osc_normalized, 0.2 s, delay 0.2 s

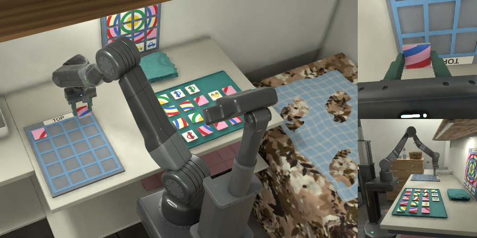R 604 154 77, 0 0 -100, 1 100 0, 50. Base. Camera -678 526 1473, 57 -37 -74, -47 -88 7

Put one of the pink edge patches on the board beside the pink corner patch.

[0.008, 0.252, -0.068, -0.009, 0.003, 0.013, 0.15, 0.000, 0.000, 0.000]
